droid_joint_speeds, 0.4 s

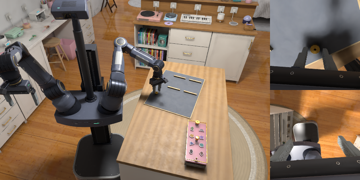R joints -12 11 14 67 -22 110 20, 395 -204 1285, 0 0 -100, 0 -100 0, 110. L joints 5 -64 -72 119 -69 75 -31, -93 489 923, 0 0 -100, 49 -87 0, 35. Torso joints 531. Base. Camera 1144 317 1983, -76 1 -65, 2 100 -1

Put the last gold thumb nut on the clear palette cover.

[0.00, 0.00, 0.00, 0.00, 0.00, 0.00, 0.00, 0.00, -0.03, 0.00, -0.13, 0.02, -0.06, -0.12, 0.25, 0.68, 0.000, 0.000, 0.000, 0.000]
